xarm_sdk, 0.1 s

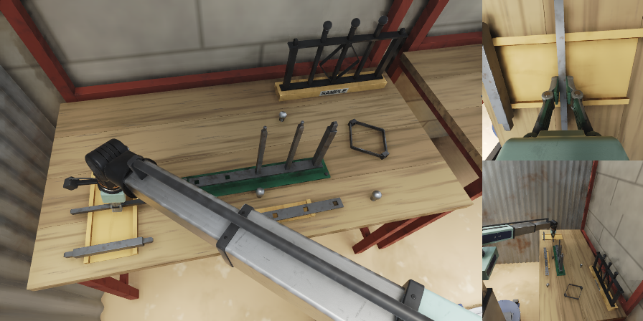R 720 -602 25, 26 0 -97, -1 -100 0, 12. Base. Camera 461 -245 761, -12 -51 -85, -98 19 3
arm.set_servo_cartesian([720.4, -601.8, 24.5, -180.0, -14.8, -0.6])
arm.set_gripper_position(102)
base.move(0.0, 0.0, 0.0)

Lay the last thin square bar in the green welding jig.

arm.set_servo_cartesian([708.9, -602.6, 44.4, -182.4, -12.6, 2.1])
arm.set_gripper_position(0)
